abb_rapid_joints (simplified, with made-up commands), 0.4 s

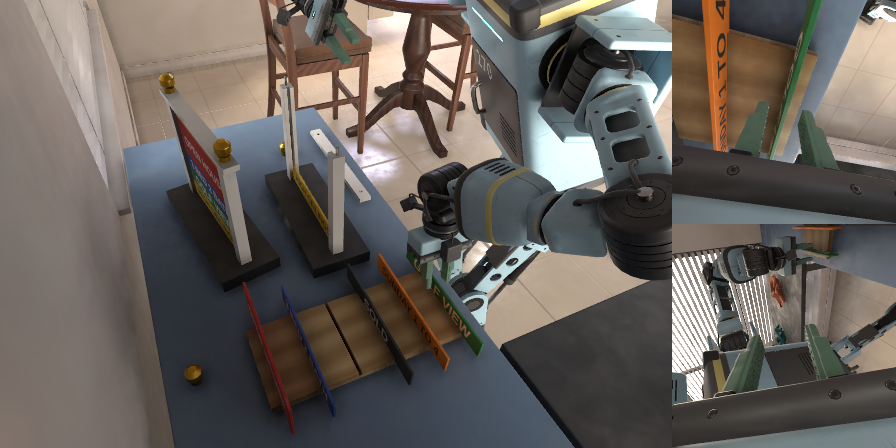R joints 104 41 -76 99 -34 68 -162, 420 -41 345, -42 82 -40, 26 -31 -91, 44. L joints 115 75 -124 135 67 -77 -10, 299 358 57, -4 14 -99, -96 -28 0, 33. Torso joints 457. Base. Camera 564 902 761, -9 -71 -70, -99 12 0
T_ROB_R: MoveAbsJ [104.0,40.8,-75.6,98.6,-34.2,68.1,-161.8], v10, fine, tool0;
T_ROB_R: g_MoveTo 44.3;
T_ROB_L: MoveAbsJ [114.7,75.4,-124.1,134.8,67.2,-76.7,-10.0], v10, fine, tool0;
T_ROB_L: g_MoveTo 32.8;
Set_torso [456.6];
Set_base [0.0,0.0,0.0];

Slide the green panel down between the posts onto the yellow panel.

T_ROB_L: MoveAbsJ [113.0,74.9,-124.7,133.9,65.3,-75.1,-9.6], v40, fine, tool0;
